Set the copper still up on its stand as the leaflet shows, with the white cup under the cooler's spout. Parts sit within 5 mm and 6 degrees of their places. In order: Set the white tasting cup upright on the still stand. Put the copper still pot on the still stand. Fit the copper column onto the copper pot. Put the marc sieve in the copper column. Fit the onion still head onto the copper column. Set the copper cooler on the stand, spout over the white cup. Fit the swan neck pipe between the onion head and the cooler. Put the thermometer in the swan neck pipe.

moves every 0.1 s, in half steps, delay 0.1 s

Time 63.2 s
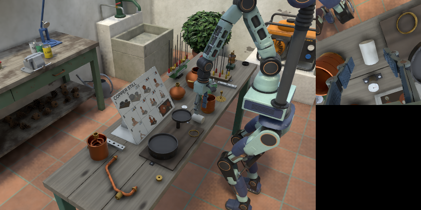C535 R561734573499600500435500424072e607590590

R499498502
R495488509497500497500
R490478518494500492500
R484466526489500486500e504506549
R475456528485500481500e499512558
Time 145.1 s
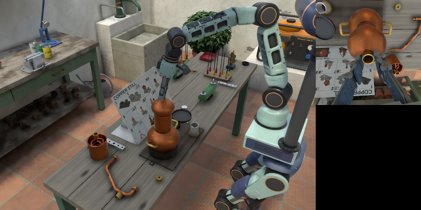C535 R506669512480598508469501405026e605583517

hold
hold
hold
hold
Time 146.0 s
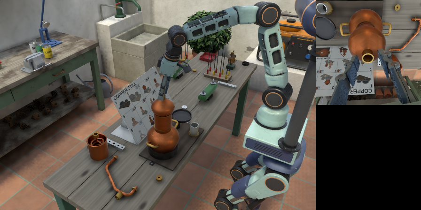C535 R507666511480598508469501405047e607583516

R505442497
R502446499
R500450500
R502458501
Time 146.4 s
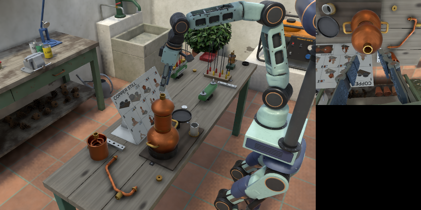C535 R508653511480598508469501405047e610582514

R502476501
R500494500
hold
hold
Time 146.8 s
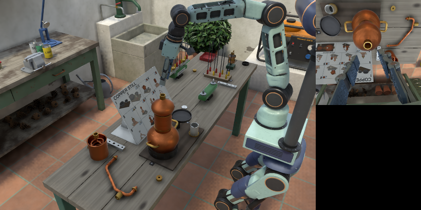C535 R508647511480598507469501405047e610581514

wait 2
B500501500
B501503500
B502506500
B502510500
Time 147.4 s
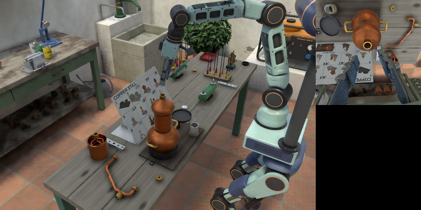C535 R508647510480598507469501405047e609581513

B503513500
B504516500
B505519499
B506522499
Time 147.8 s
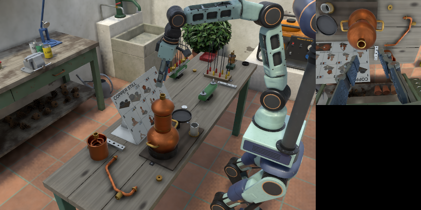C535 R504647507480598507469501405047e605581510

B506524500
B507527500
B507530500
B508531499
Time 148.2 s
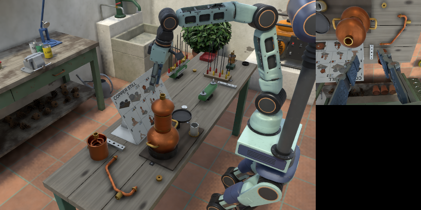C535 R496647499480598507469501405047e597581502

B508533499
B509535499
B509537500
B510537500
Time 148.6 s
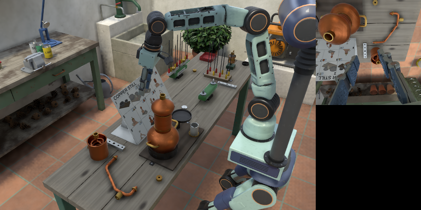C535 R485647489480598508468501405047e587581492

B510537499
B510539499
B510540499
B510539500
